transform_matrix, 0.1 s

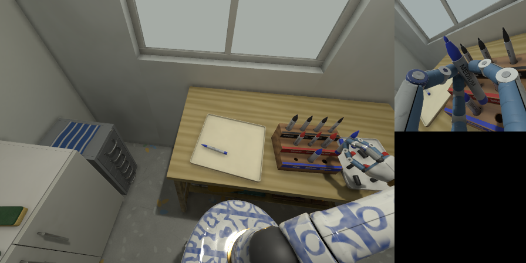R 445 -336 215, 82 57 -4, 26 -42 -87, 14, tips 0 -13 146, 20 10 148, -9 2 146. Base. Camera 14 161 751, 61 8 -79, 13 -99 0
matrix: 0.515 0.256 0.818 0.445 -0.703 -0.420 0.574 -0.336 0.490 -0.871 -0.036 0.215; gripper: 0.014; thumb: 0.000 -0.013 0.146; index: 0.020 0.010 0.148; middle: -0.009 0.002 0.146
base: 0.000 0.000 0.000

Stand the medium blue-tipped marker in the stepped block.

matrix: 0.455 0.290 0.842 0.444 -0.730 -0.421 0.539 -0.338 0.510 -0.860 0.020 0.174; gripper: 0.000; thumb: 0.000 -0.012 0.145; index: 0.013 0.006 0.145; middle: -0.003 0.002 0.144
